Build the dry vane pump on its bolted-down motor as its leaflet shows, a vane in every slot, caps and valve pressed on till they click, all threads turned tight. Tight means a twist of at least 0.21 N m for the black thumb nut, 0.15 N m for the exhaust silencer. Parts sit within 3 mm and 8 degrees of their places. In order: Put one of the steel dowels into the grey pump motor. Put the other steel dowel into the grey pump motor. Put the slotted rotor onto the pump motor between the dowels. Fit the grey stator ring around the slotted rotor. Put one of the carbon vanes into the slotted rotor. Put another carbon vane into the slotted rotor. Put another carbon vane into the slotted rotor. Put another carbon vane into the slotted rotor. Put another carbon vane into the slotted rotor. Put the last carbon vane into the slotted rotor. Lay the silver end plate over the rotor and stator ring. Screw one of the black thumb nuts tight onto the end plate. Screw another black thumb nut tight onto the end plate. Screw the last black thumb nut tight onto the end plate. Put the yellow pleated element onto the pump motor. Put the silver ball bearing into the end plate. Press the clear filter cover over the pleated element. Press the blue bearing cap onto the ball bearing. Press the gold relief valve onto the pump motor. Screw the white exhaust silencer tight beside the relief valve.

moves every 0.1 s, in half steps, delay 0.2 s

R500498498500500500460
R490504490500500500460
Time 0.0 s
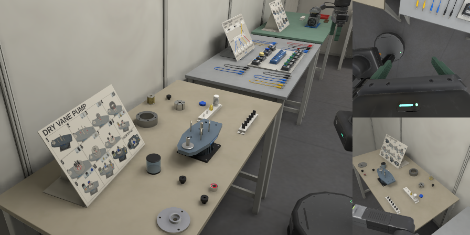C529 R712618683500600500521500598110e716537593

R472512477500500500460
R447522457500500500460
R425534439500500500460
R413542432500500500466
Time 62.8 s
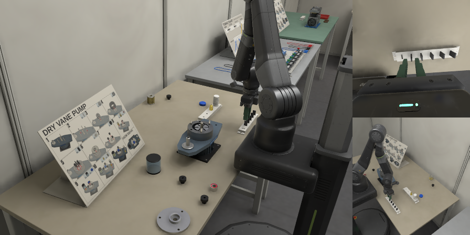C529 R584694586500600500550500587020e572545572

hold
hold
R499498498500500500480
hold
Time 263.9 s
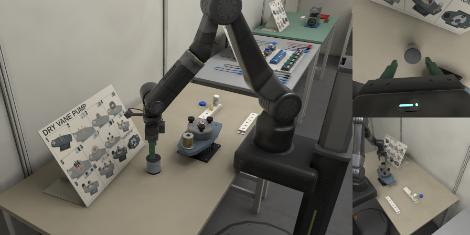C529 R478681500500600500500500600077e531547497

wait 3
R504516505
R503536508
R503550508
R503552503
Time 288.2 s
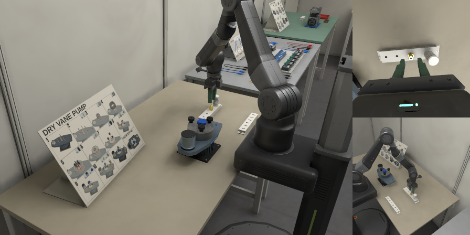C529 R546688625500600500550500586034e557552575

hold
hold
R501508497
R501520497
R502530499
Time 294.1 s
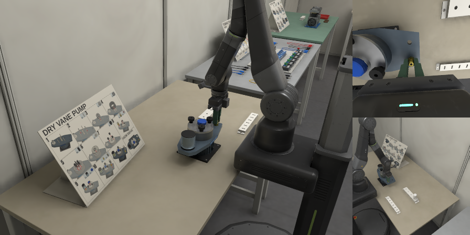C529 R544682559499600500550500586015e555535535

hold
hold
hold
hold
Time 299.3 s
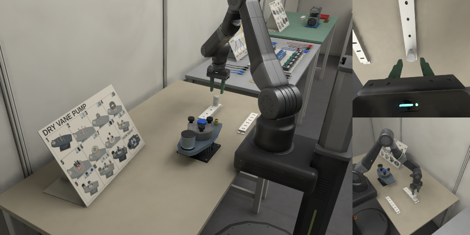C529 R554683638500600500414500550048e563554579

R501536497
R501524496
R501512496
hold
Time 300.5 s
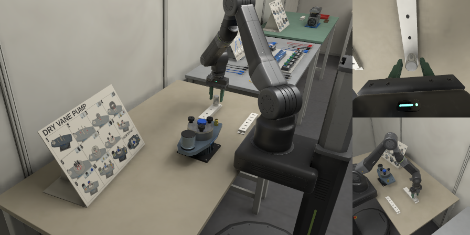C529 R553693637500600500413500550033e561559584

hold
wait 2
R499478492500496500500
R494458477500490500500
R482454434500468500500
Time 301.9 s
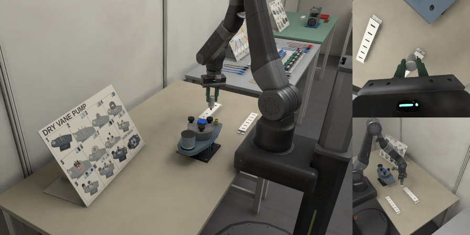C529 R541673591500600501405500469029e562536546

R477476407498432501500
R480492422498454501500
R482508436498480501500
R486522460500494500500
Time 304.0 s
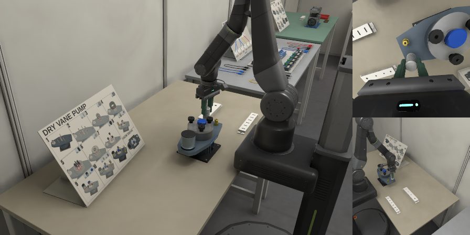C529 R534674565500600500431500428029e559533532

R502510499
R502510499
R502508499
R502506499500500500500
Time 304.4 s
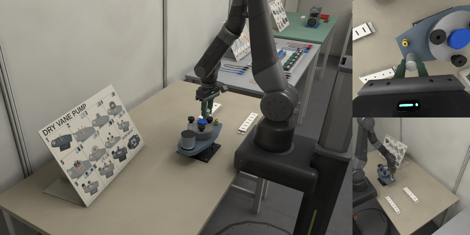C529 R534676565500600500431500428029e558534533

hold
hold
R500506500500548500500
R500506500500598500500
R500506500500614500500
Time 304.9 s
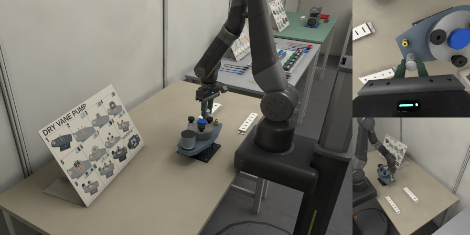C529 R534676565500600500427500432029e557534533

R502506499500616500500
R502506499500618500500
R502504499500618500500
R502504499500616500500
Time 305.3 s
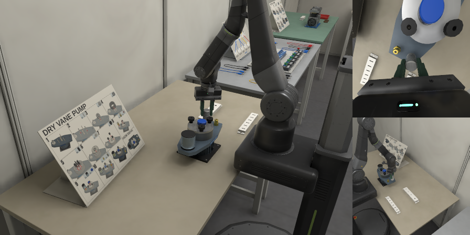C529 R534676565500600500401500511029e557534534

R502504499502616499500
R502504499502616499500
R502504499502616499500
R502504499502618499500
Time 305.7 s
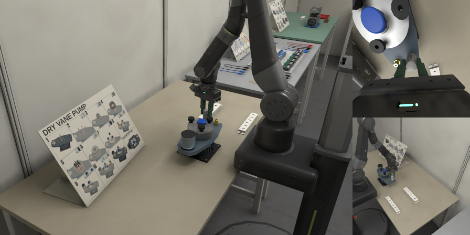C529 R533676565500600500446500584029e557534534

R502504499502618499500
R502504499502616499500
R502504499502616499500
R502504499502616499500
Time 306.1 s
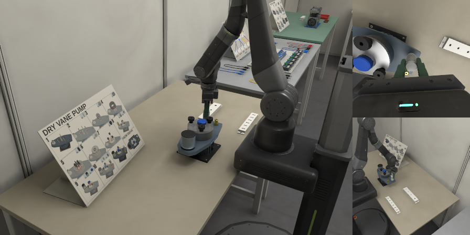C529 R533676565500600500531500595029e557534534

R502502499502616499500
R502502499502616499500
R502502499502616499500
R502502499502618499500
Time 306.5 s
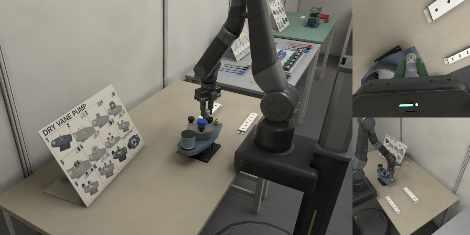C529 R533676565500600500589500546029e557534534

R502502499502618499500
R502502499500616500500
R501502497500616500500
R501502497502616499500
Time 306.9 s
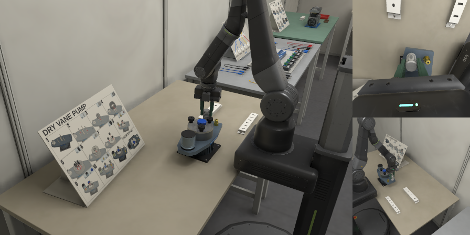C529 R534677565500600500587500450029e557534534

R502502499500616500500
R502502499500616500500
R502502499500610500514
R500500500500570500500
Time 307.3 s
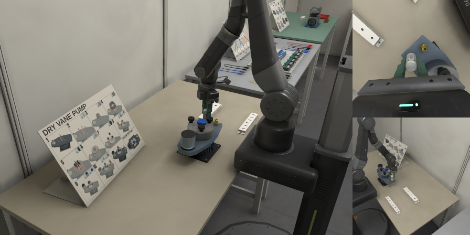C529 R534677565500600500527500404029e557534534

R500500500500526500500
R500500500500506500500
hold
hold
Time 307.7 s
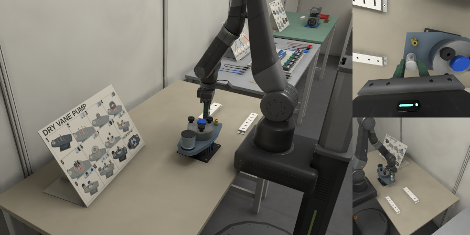C529 R534677565500600500474500403043e557534534

hold
hold
R502500499500452500500
R502500499500402500500
R502500499500386500500
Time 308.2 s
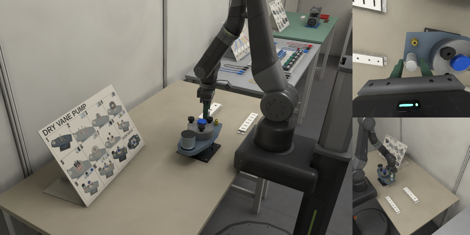C529 R534677565500600500489500401043e557534534

R501500497500384500500
R501500497500384500500
R500498500500384500500
R500498500499384498500
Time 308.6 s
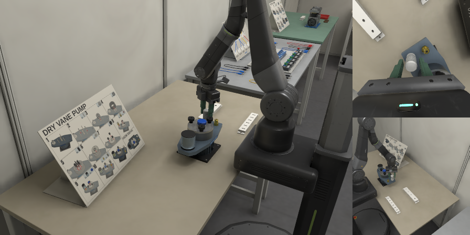C529 R534677565500600500570500429043e557534534

R502500499499384498500
R502500499500384500500
R502500499500384500500
R500500500500384500500
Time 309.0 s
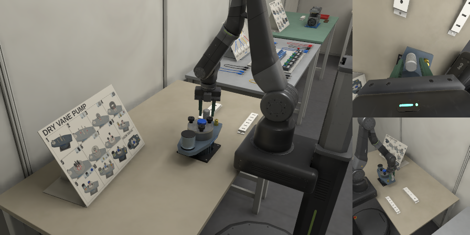C529 R534677565500600500600500510043e557534534

R500500500500384500500
R502498499500384500500
R502498499499384498500
R502500499499384498500
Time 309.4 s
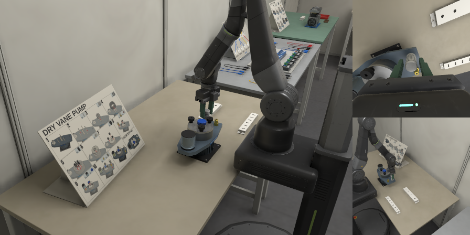C529 R534677565500600500564500577043e556534534

R500500500500384500500
R500500500500384500500
R501498497500384500500
R501498497500386500500
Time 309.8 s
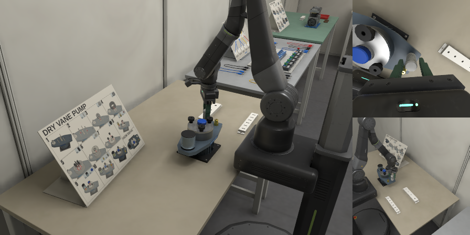C529 R534677565500600500469500595043e556534534

R502500499500386500500
R500500500500384500500
R500500500500384500500
R502498499500384500500
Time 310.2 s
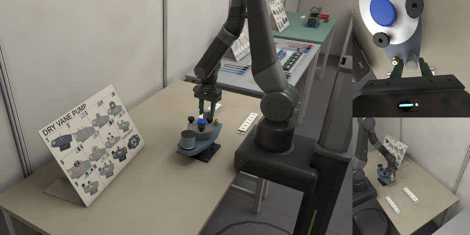C529 R534677565500600500407500536043e557534534

R502498499500384500500
R502500499500384500500
R500500500500392500476
R500500500500432500500
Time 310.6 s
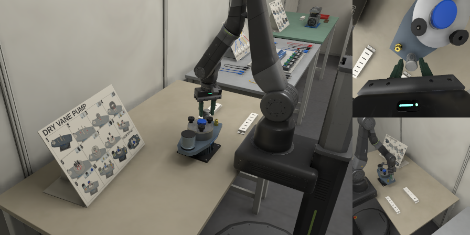C529 R534677565500600500409500459043e557534534

R502500499500474500500
hold
hold
hold
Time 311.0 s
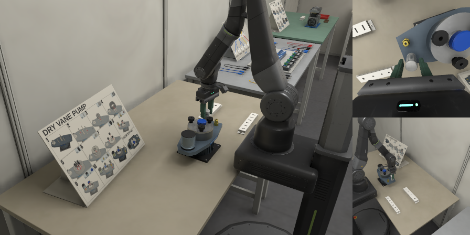C529 R534677565500600500434500425029e556534534

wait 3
R502498499500546500500
R502498499500592500500
R502498499500606500500
R502498499500608500500
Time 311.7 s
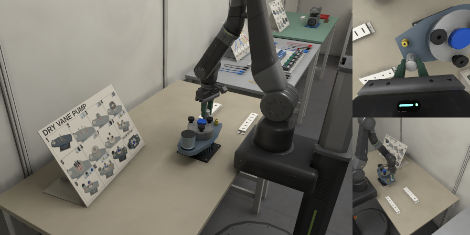C529 R534677565500600500424500435029e557534534

R502498499500608500500
R502498499502608499500
R502498499502608499500
R502498499500608500500
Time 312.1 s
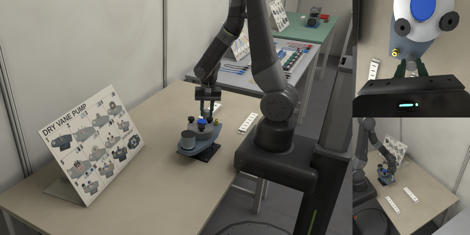C529 R534677565500600500403500523029e556534534

R502498499500608500500
R502498499502608499500
R502498499502608499500
R502498499502608499500
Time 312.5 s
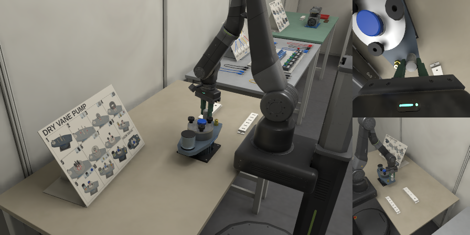C529 R533677565500600500451500587029e556534534

R502498499502606499500
R502498499502606499500
R502498499502608499500
R502498499502608499500
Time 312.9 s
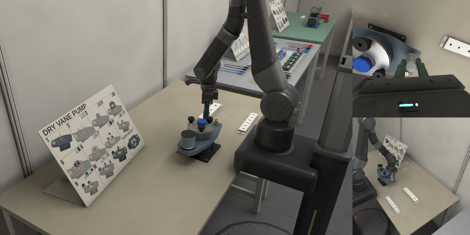C529 R533677565500600500521500598029e556534534

R502498499502608499500
R502498499502608499500
R502498499502608499500
R502498499502608499500
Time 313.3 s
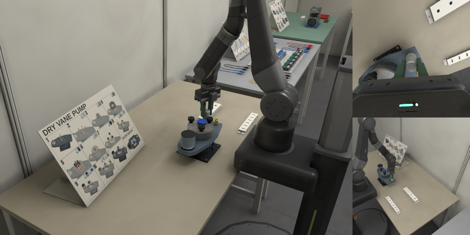C529 R533677565500600500591500541029e556534534

R502498499502608499500
R502498499500608500500
R502498499500608500500
R502498499502608499500
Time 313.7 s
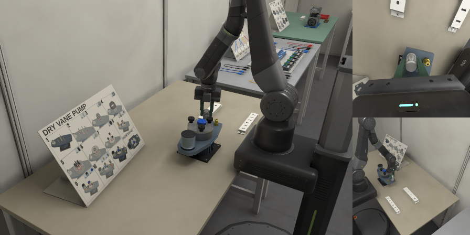C529 R534677565500600500592500460029e556534534

R502498499500608500500
R502498499500606500500
R502498499502606499500
R502498499500600500513
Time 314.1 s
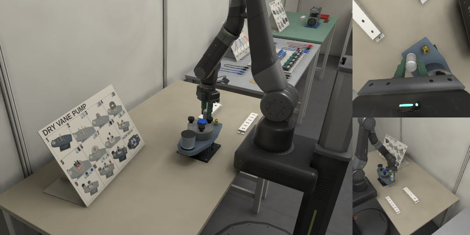C529 R534677565500600500532500405029e556534534

R502498499500564500500
R502498499502526499500
hold
R500498500500500500500
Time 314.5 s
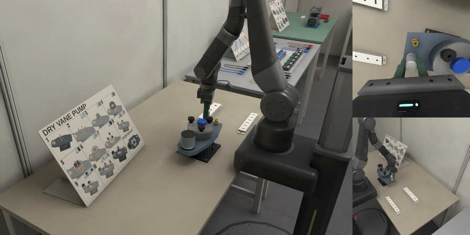C529 R534677565500600500474500403029e556534534

hold
hold
hold
hold
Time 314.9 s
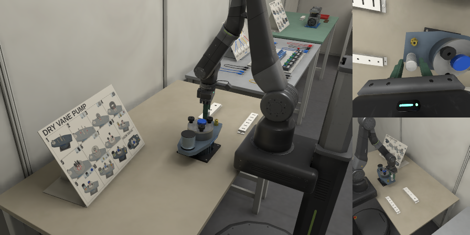C529 R533677565500600500473500404042e556534534

R502500499500454500500
R502500499500408500500
R502500499500394500500
R502498499500392500500
R502498499499392498500
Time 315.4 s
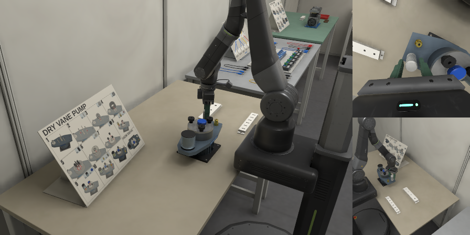C529 R534677565500600500517500402042e556534534

R499500498499392498500
R499500498500392500500
R502500499500392500500
R502498499500392500500
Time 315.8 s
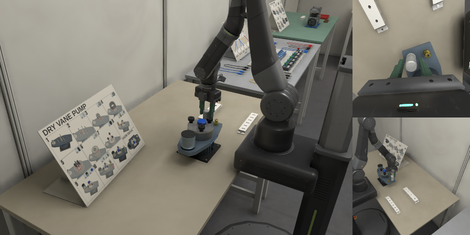C529 R533677565501600500585500447042e556534534

R500498500500392500500
R500500500500392500500
R502500499499392498500
R502500499499392498500
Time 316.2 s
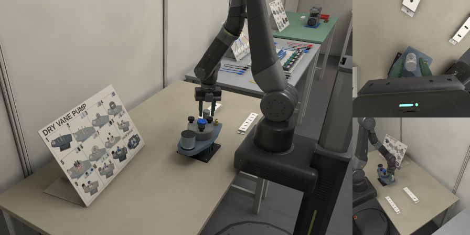C529 R534677565500600501596500527042e556534534

R500498500500394500500
R500498500500394500500
R502500499500392500500
R502500499499392498500
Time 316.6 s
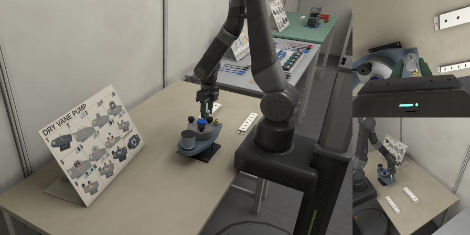C529 R534677565500600501554499584042e556534534

R502500499499392498500
R501498497500392500500
R502498499500392500500
R500500500500392500500
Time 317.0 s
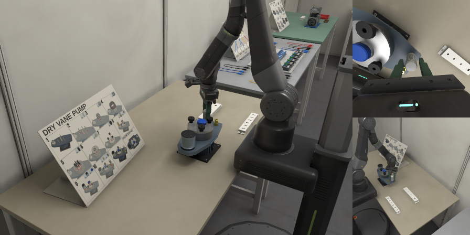C529 R534677565501600500464500593042e556534534

R500500500500392500500
R502498499500392500500
R502498499500394500500
R502500499500394500500
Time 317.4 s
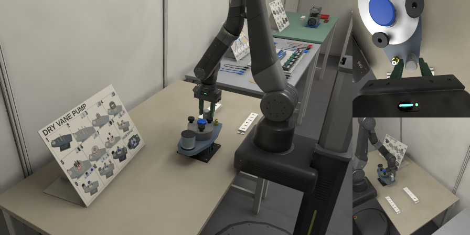C529 R534677565500600500407500536042e556534534

R500500500500392500500
R499500498499392498500
R501500497499400498476
R502498499500436500500
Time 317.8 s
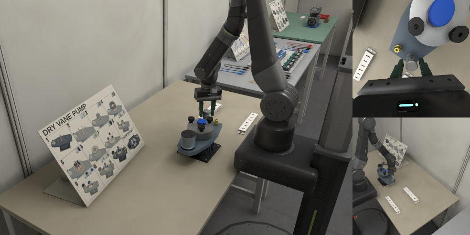C529 R534677565500600500410500456042e556534534

R502498499501476502500
hold
R502500499500500500500
hold
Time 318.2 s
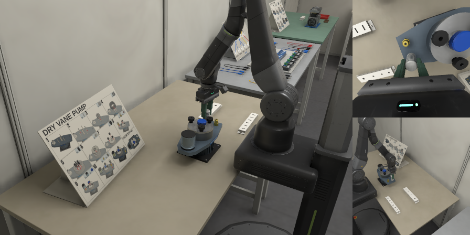C529 R534677565500600501434501425029e556534534

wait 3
R502500499500550500500
R502500499500600500500
R502500499500614500500
R502500499500614500500
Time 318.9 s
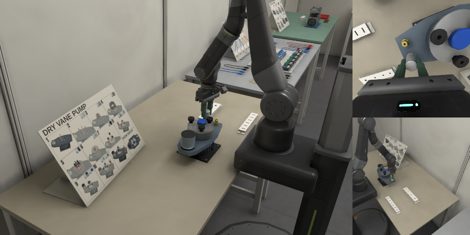C529 R534677565500600500417501445029e556534534

R502500499500616500500
R502500499501616502500
R502500499501616502500
R502500499500616500500
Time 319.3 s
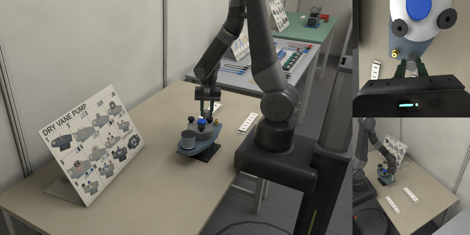C529 R534677565500600500405500530029e556534534

R502500499502616499500
R502500499502616499500
R502500499502616499500
R502500499502616499500
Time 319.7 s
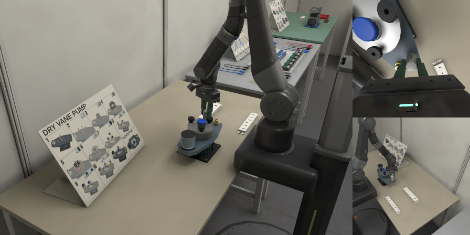C529 R533677565500600500463500593028e556534534

R502500499502616499500
R502500499502616499500
R502500499502616499500
R502500499502616499500
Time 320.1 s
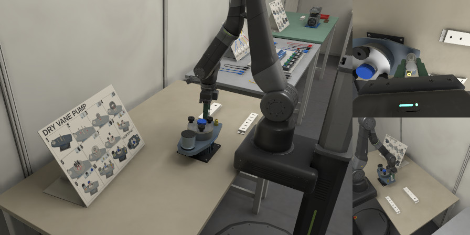C529 R533677565500600500549500587028e556534534

R502500499502616499500
R502500499502616499500
R502500499502616499500
R502500499502616499500
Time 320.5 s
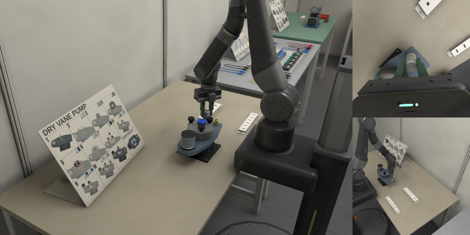C529 R534677565500600500599500516028e556534534

R502500499502616499500
R502500499502616499500
R502500499500616500500
R502500499500616500500
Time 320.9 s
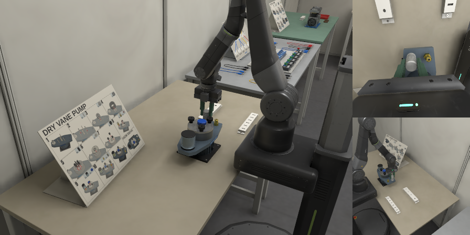C529 R534677565500600500574500433028e556534534

R502500499502616499500
R502500499500608500514
R502500499500568500500
R502500499501526497500
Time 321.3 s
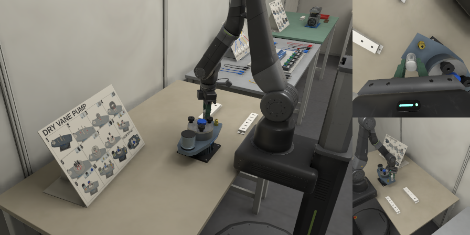C529 R534677565500600500495500400028e556534534

hold
R500500500500500500500
hold
hold
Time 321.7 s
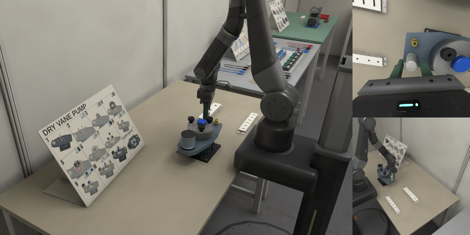C529 R534677565501600500474501403042e556534534

hold
hold
R502498499500452500500
R502498499500404500500
R502500499500388500500
